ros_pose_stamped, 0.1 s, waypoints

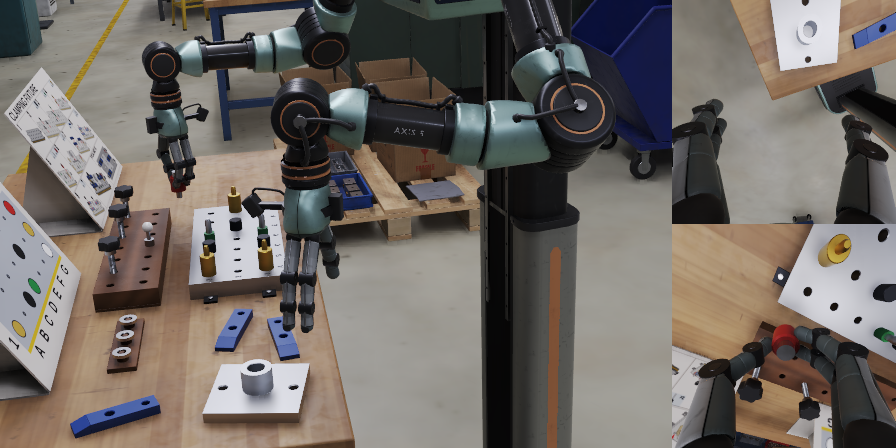R 445 -419 81, 0 0 -100, -33 94 0, 21, tips 0 -19 145, 12 19 146, -12 19 146. L 371 371 161, 0 0 -100, -54 -84 0, 126, tips 0 75 145, 12 -74 147, -12 -74 147. Base. Camera 634 1446 692, -25 -90 -37, -96 29 -6
right_pose: {position: {x: 0.4449, y: -0.4193, z: 0.0811}, orientation: {x: 0.168, y: -0.986, z: 0.001, w: 0.001}}
right_gripper: {position: 0.0211}
right_thumb: {thumb_x: 0.0000, thumb_y: -0.0194, thumb_z: 0.1448}
right_index: {index_x: 0.0115, index_y: 0.0190, index_z: 0.1463}
right_middle: {middle_x: -0.0115, middle_y: 0.0186, middle_z: 0.1462}
left_pose: {position: {x: 0.3712, y: 0.3707, z: 0.1615}, orientation: {x: -0.959, y: 0.284, z: 0.001, w: 0.002}}
left_gripper: {position: 0.1261}
left_thumb: {thumb_x: 0.0000, thumb_y: 0.0751, thumb_z: 0.1455}
left_index: {index_x: 0.0115, index_y: -0.0741, index_z: 0.1465}
left_middle: {middle_x: -0.0115, middle_y: -0.0741, middle_z: 0.1465}
base: {forward: 0.0000, left: 0.0000, turn_left: 0.000}

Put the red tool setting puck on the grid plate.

right_pose: {position: {x: 0.4082, y: -0.4073, z: 0.0692}, orientation: {x: 0.169, y: -0.986, z: -0.003, w: 0.000}}
right_gripper: {position: 0.0073}
right_thumb: {thumb_x: 0.0000, thumb_y: -0.0073, thumb_z: 0.1407}
right_index: {index_x: 0.0115, index_y: 0.0099, index_z: 0.1434}
right_middle: {middle_x: -0.0115, middle_y: 0.0097, middle_z: 0.1433}
left_pose: {position: {x: 0.3709, y: 0.3716, z: 0.1614}, orientation: {x: -0.960, y: 0.279, z: -0.002, w: -0.001}}
base: {forward: 0.0000, left: -0.0003, turn_left: 0.000}
